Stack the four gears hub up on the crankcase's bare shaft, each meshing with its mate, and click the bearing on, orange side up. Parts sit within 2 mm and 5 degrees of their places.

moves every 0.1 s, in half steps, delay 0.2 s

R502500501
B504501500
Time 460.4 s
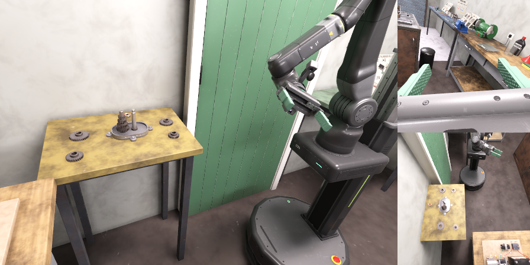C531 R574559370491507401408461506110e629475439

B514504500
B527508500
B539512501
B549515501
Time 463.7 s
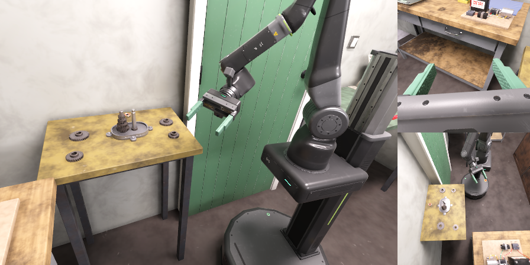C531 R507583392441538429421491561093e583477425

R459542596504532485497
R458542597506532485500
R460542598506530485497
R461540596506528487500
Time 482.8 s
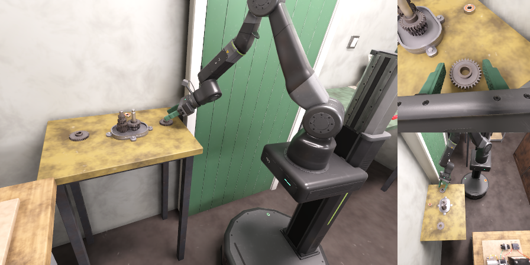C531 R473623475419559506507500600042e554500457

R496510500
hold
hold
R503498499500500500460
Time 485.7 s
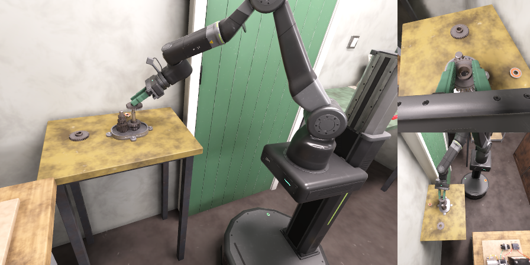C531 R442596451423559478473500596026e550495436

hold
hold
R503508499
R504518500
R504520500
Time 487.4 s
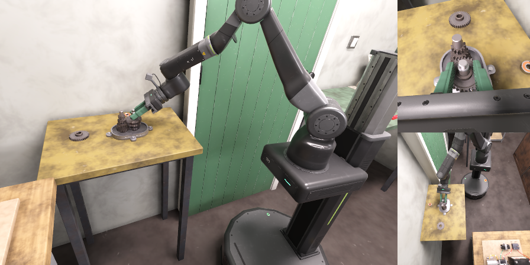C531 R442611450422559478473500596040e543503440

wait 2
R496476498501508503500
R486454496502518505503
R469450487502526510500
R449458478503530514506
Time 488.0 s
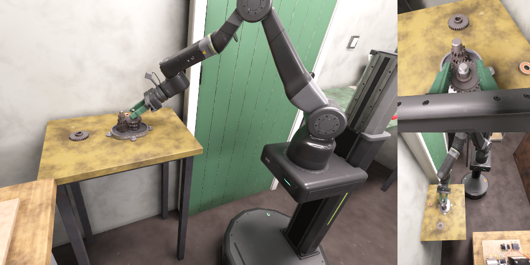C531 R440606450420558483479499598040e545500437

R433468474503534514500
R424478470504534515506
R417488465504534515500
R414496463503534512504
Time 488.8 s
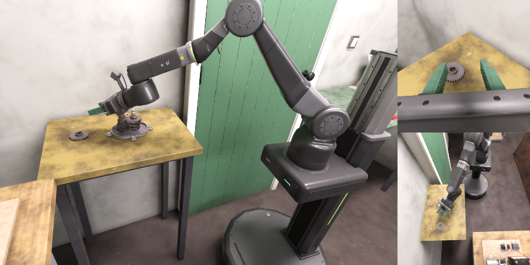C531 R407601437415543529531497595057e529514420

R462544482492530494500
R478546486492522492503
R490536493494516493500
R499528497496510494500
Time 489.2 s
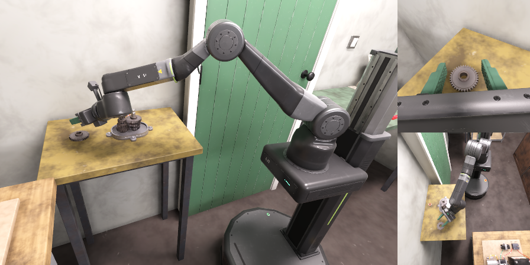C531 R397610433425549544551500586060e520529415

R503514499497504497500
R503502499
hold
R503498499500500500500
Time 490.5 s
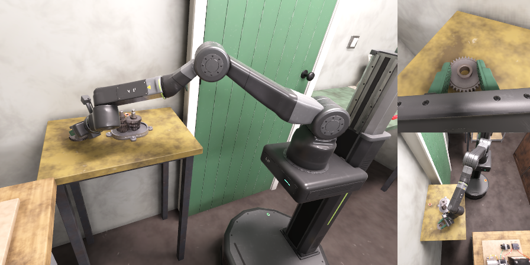C531 R392624435429553547555500583042e513543417

R503498499
R503498499500500500460
R503498499500500500460
R503496499500500500460
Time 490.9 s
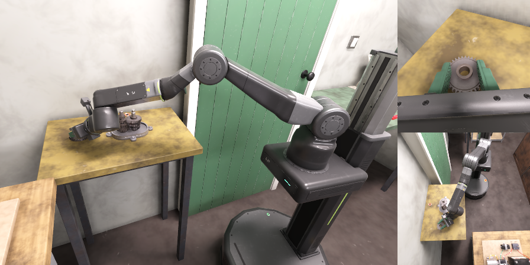C531 R392625436429553547555500583042e513544417

R503496499500500500471
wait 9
R502494501
hold
hold
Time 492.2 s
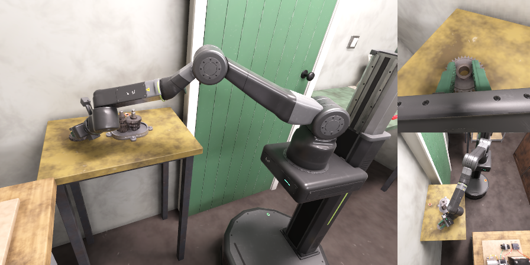C531 R392625436430554547555500583026e513544417

hold
R515470500500504500500
R530444500501508498500
R554426501501510498500
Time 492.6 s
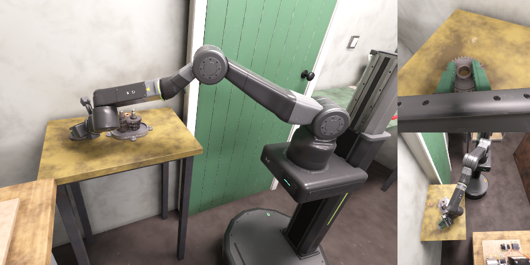C531 R393623436430554547556500583026e514541417

R575424504499514497500
R585424504500514500500
R590432504500514500500
R584442503502512501500
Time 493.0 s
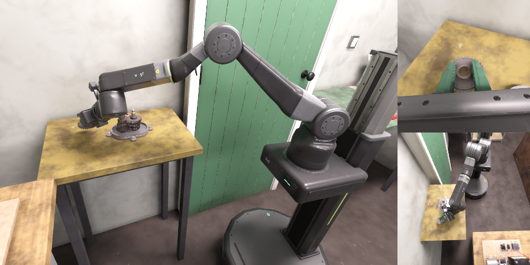C531 R407607437435554553563500577026e523522415

R573450503501510503500
R556464502501508503500
R539474501
R519486502
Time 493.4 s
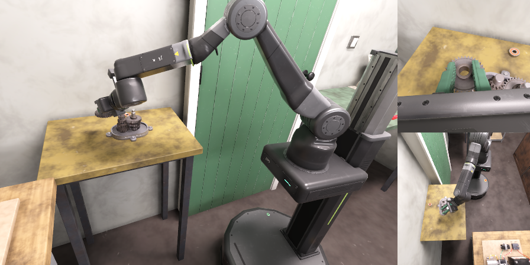C531 R423597438438553558569500573026e534508413

R508494501500502500500
hold
hold
R521498511
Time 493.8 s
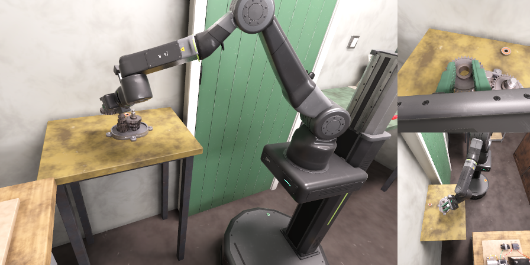C531 R425595438439553559570500572026e536506413

R538500527
R546498535
R548500536
R549500534
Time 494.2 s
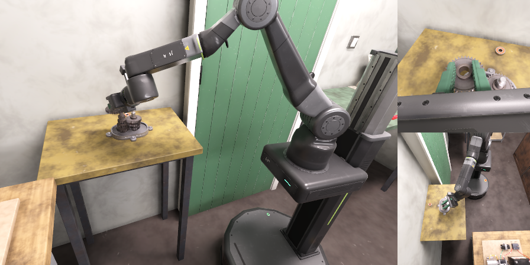C531 R431596443439553559570500572026e539503415

R545500532
R535500526
R525502517
R516510509
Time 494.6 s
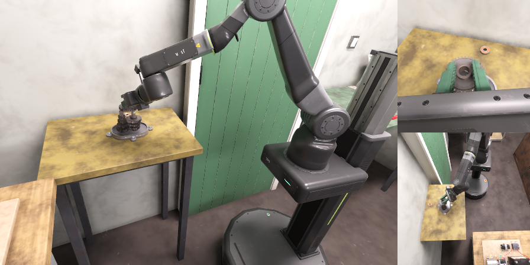C531 R440596451439553559569500572026e544499418

R508516506
R504520502
R503520499
R503518497
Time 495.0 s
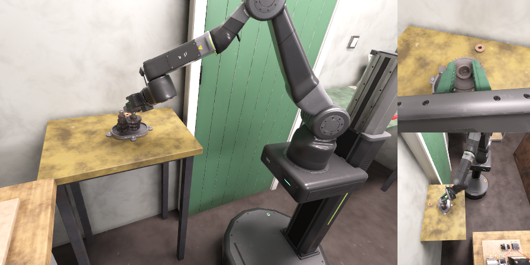C531 R442600452439553559570500572026e543499419

R503518499
R501520498
R501518498500500500514
hold
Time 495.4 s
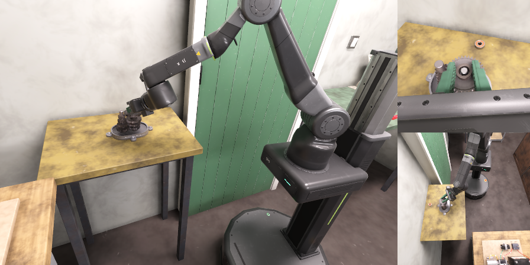C531 R442605452439553559570500572026e540502419

R501500498
hold
hold
hold
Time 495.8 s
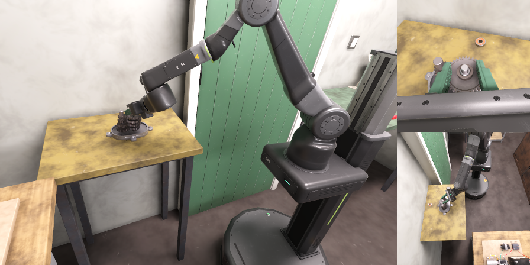C531 R442606452439553559570500572040e539503419

hold
hold
R504500500
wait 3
R499488506497508501500
R498480514497520501503
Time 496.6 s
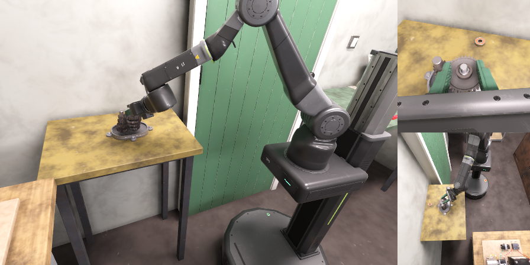C531 R442606452439553559570500572040e539503418

R493480527496528498500
R486488538495534496506
R483496545493536495500
R480502548492534494504
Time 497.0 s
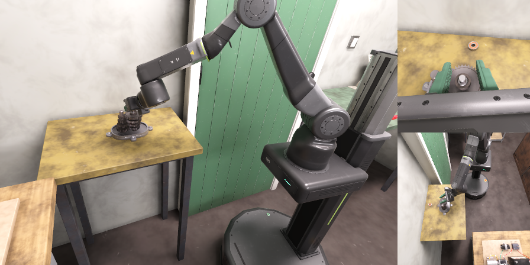C531 R440603458453556568583501556046e537505420

R478506551489534495500
R477510553487534494503
R478512551485532496500
R478516551482532497504
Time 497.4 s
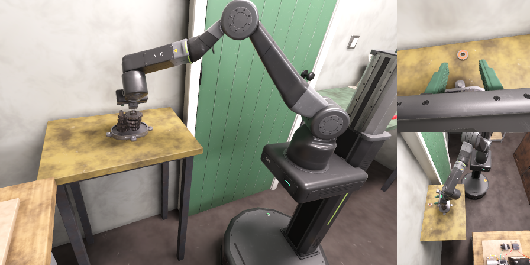C531 R435605469475564573595500532053e529516426

R479520550480530496500
R479524543479528498500
R481526533480524500500
R487528525483520499503
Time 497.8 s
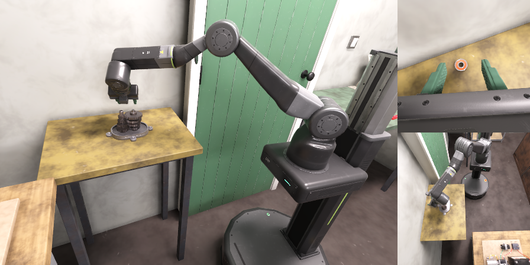C531 R429610480494575566600500509057e521531436

R494524513487516499500
R500518504491510501500
R503508499496504500500
hold
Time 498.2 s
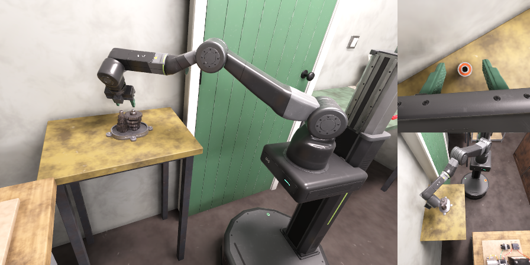C531 R427616484502582558600500496060e517543441

hold
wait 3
R501496498
hold
hold
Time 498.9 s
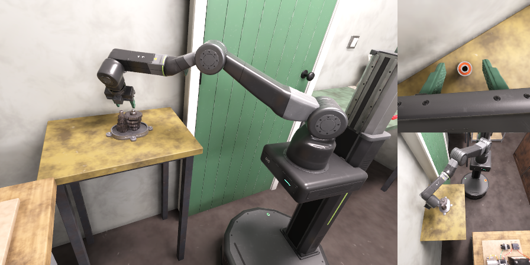C531 R427616484502582557600500496060e516544441

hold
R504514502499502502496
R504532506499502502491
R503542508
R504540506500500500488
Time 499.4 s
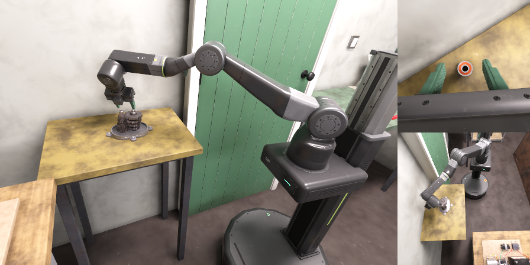C531 R427620485503582557600500495060e516545442

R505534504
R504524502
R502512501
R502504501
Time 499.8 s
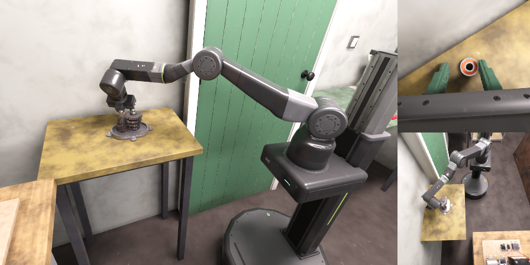C531 R427627486503582557600500495048e515549442

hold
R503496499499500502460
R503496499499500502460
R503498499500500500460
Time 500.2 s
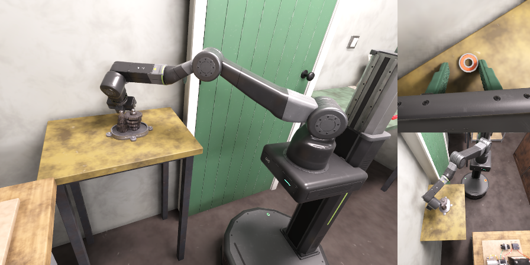C531 R427628486502582557600500495048e515550443

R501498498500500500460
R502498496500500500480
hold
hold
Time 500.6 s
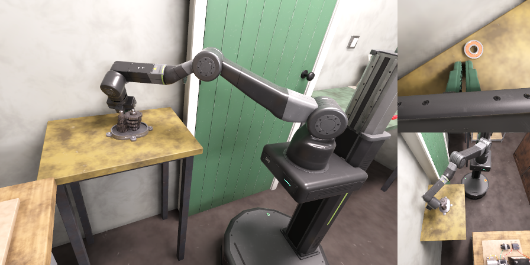C531 R427628486502582557600500495006e515550443

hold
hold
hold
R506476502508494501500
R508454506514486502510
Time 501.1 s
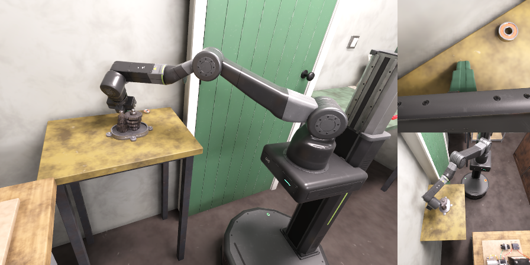C531 R427628486502582557600500495000e515550443

R517442507521482502500
R529444513525478502524
R543452516525474502500
R555462519525474502518
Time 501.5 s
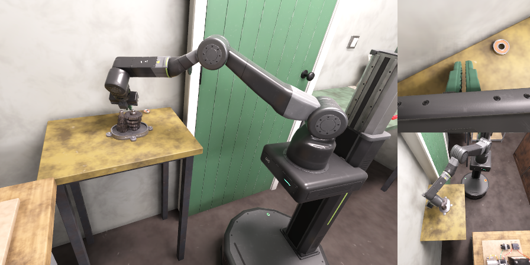C531 R431617488493573568600502509024e520534439

R563476520523472503500
R563490520518470503513
R554502517512472503500
R539512510508476501504
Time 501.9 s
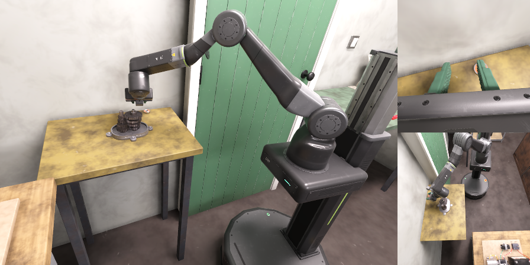C531 R443612493475560576595501531056e530516438

R522518505506482502500
R511518500504488502500
R505512498
R503502499502498501500
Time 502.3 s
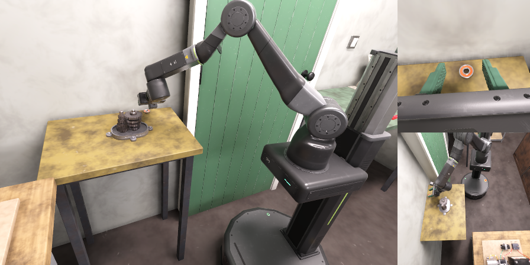C531 R449616495463556574589500545060e533513439

hold
R503498499500500500500
R503500499500500500496
R499512506
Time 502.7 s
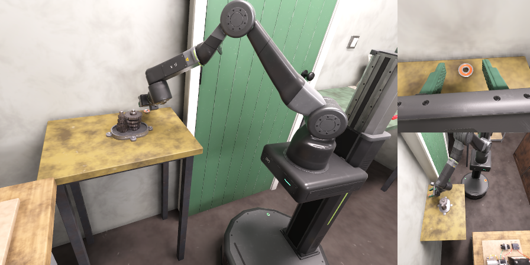C531 R449617495462556574589500546060e533513439

R496528514500502500492
R495536517
R496534515500500500492
R496526514
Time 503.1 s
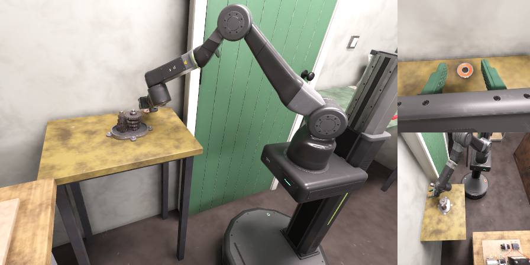C531 R448622497463556574589500545052e530518441

R498520510500500500500
R500510504
R502502501
hold
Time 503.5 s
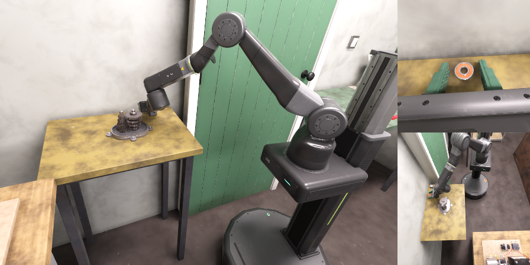C531 R447627500463556574589500545048e528521442

R503498499500500500460
R501498498500500500460
R501498498500500500460
R503498499500500500460
R503496499500500500490
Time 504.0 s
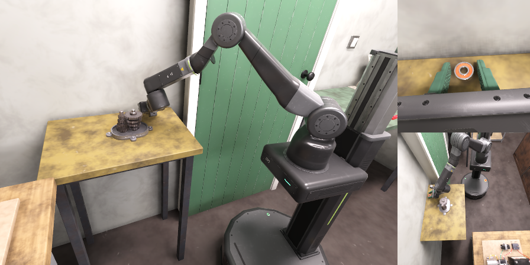C531 R447627500463556574589500545031e528522442

R503496499500500500490
R503498499500500500490
R503498499
hold
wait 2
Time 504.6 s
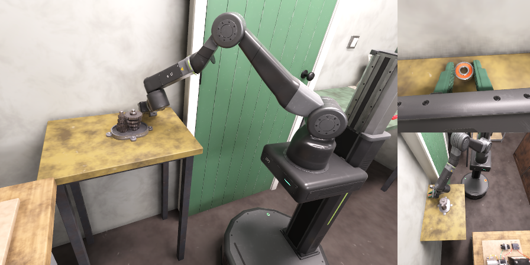C531 R447627500463556574589500545030e528522443

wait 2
R501474494500496500500
R499448487500492500500
R498430469500490500500
R498428449500486500500
R494432432500486500500
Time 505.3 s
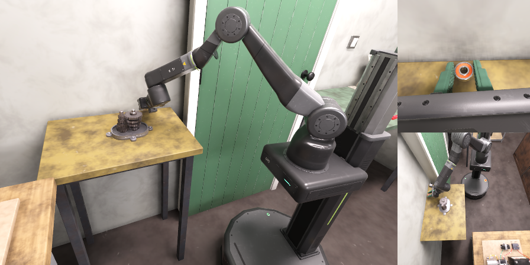C531 R446618496459556572587500549030e532515441

R494442421500486500500
R494452413500486500500
R494460408500486500500
R494464408500486500500
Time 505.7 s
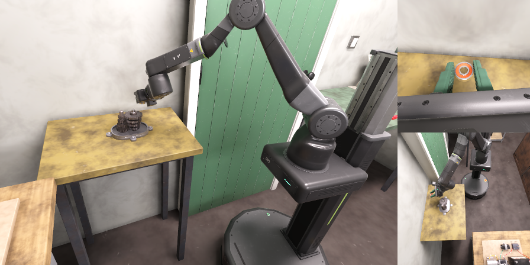C531 R445605480452556567581499559030e539505432

R493466410500486500500
R493474419499488502500
R496482433499490502500
R497492451500492500500
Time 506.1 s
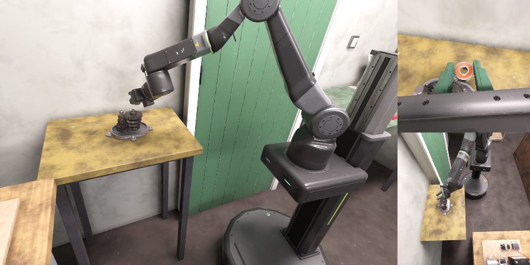C531 R443599460445556562574500567030e543499423

R499498467500494500500
R500502485499496502500
hold
R503498499
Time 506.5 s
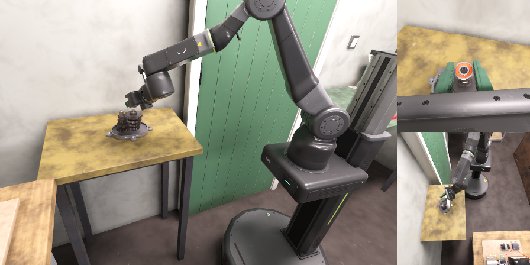C531 R442598452442556559571500570030e544499420

hold
R503498499
R503508499
R503518499
R503520499
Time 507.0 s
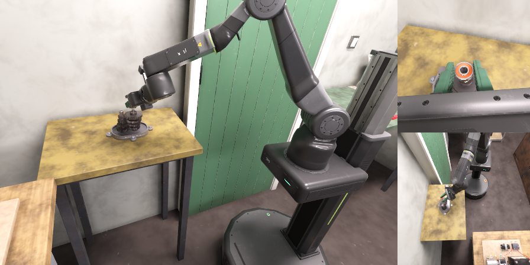C531 R442599452442556559571500570030e543499420

R503518499
R503518499
R503520499
R503518499
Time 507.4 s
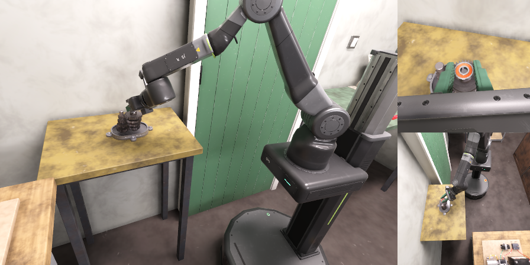C531 R442604452441556559571500570030e541501419

R503526499
hold
R501524498
hold
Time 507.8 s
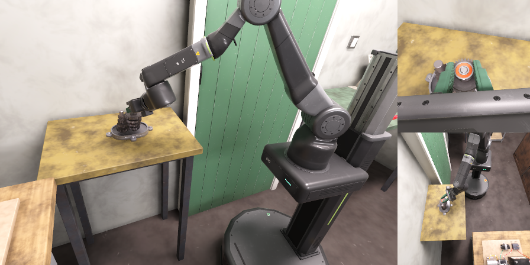C531 R442604452441554560571501570030e540502419

hold
R501512498
R503500499
R503494499
R501490498
R501488498500500500500
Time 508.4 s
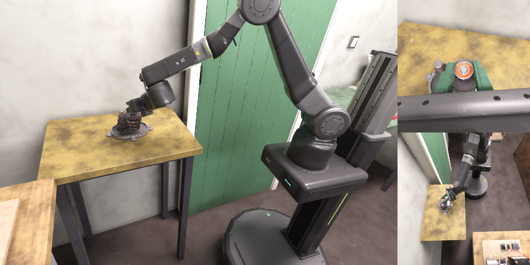C531 R442604452442555559571500570030e541501419

hold
hold
R501488498501500503520
hold
